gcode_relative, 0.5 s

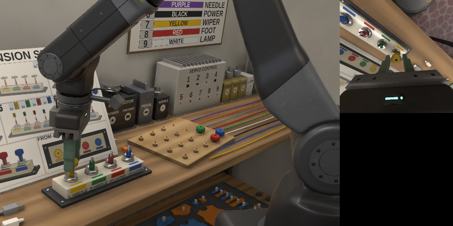R 339 390 80, 0 0 -100, -96 28 0, 35. Base. Camera -448 431 492, 90 -28 -34, -25 -96 11

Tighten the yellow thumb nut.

G91 G1 X0.0 Y-0.8 Z0.3 A-0.1 B-0.4 C29.2 S36.7
